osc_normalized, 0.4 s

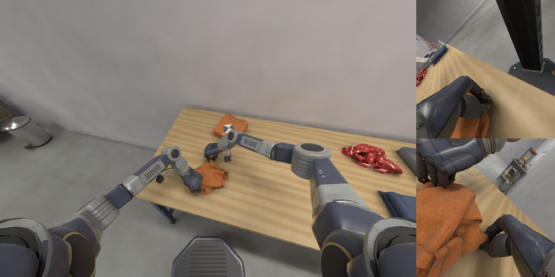R 550 -17 837, 0 0 -100, 16 99 0, 0, tips 15 39 125, 25 49 125, 6 49 125, -10 43 56, -22 42 51. L 376 74 836, 0 0 -100, 58 82 0, 0, tips 14 -39 125, 24 -47 125, 6 -52 126, -10 -43 56, -22 -42 51. Base. Head 0 49. Camera 112 0 1533, 66 0 -75, 0 -100 0

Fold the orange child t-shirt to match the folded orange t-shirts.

[0.001, 0.004, 0.042, 0.000, 0.000, 0.000, 1.00, 0.000, 0.000, 0.000, 0.000, 0.000, 0.000, 0.000, 0.000, 0.000, 0.000, 0.000, 0.000, 0.000, 0.000, 0.000, -0.001, 0.001, 0.037, 0.000, 0.000, 0.000, 1.00, 0.000, 0.000, 0.000, 0.000, 0.000, 0.000, 0.000, 0.000, 0.000, 0.000, 0.000, 0.000, 0.000, 0.000, 0.000, 0.000, 0.000, 0.000, 0.000, 0.000]
